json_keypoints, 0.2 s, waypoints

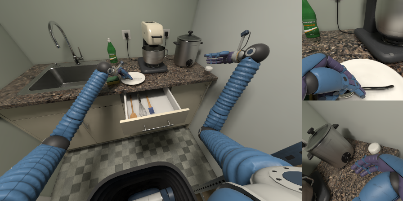R 678 -545 1122, 69 67 -27, 55 -73 -41, 116, tips 15 -27 139, 23 111 142, 6 111 142, -11 111 137. L 847 -41 930, 4 -68 -73, -100 -6 0, 0, tips 17 -35 144, 15 -52 143, 6 -36 78, -9 -32 65. Camera 111 -23 1361, 70 -18 -69, -24 -97 2
{"right": {"points": [594.3, -625.3, 1154.2, 640.2, -495.3, 1149.6, 714.9, -594.9, 1094.4], "thumb": [15.0, -27.0, 138.7], "index": [23.0, 110.7, 142.2], "middle": [6.1, 110.9, 142.1], "ring": [-10.6, 111.5, 137.5]}, "left": {"points": [842.2, 40.3, 1018.4, 836.9, -41.7, 930.4, 856.9, -40.5, 930.3], "thumb": [16.5, -35.0, 143.6], "index": [15.4, -51.8, 142.6], "middle": [6.4, -35.6, 78.2], "ring": [-8.5, -32.4, 64.7]}}

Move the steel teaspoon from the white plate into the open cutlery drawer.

{"right": {"points": [594.4, -625.4, 1154.1, 640.2, -495.3, 1149.5, 715.0, -594.9, 1094.3]}, "left": {"points": [842.3, 40.4, 1020.0, 837.0, -41.5, 932.0, 857.0, -40.3, 931.9], "thumb": [15.3, -41.1, 142.8], "index": [16.1, -45.2, 140.3], "middle": [6.4, -35.5, 74.4], "ring": [-8.5, -32.9, 63.1]}}
